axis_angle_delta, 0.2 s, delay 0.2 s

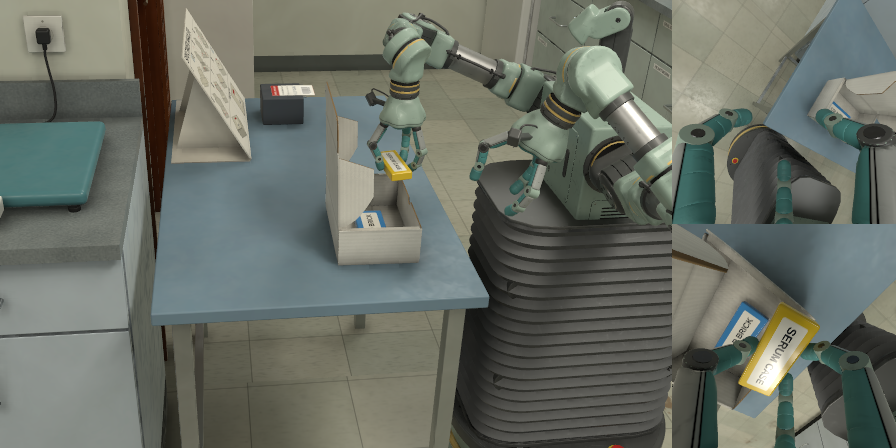R 448 -4 130, 0 0 -100, -99 -11 0, 47, tips 0 -40 147, 23 15 145, -22 16 145. L 358 363 247, 42 -16 -90, 81 -38 44, 81, tips 0 49 147, 42 -24 147, -42 -24 147. Base. Camera 822 1558 867, -14 -86 -49, -99 14 3

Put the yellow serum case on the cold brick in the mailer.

right position: -0.7 7.2 0.2; rotation: 0.02 -0.06 -1.00 8.1; gripper: 3.2; thumb: 0.0 1.8 -0.5; index: 0.2 -1.1 -0.1; middle: -0.2 -1.2 -0.1
left position: 0.0 0.0 0.0; gripper: 8.1; thumb: 0.0 0.1 0.0; index: 0.0 0.1 0.0; middle: 0.0 -0.1 0.0
base: 0.0 0.0 0.0
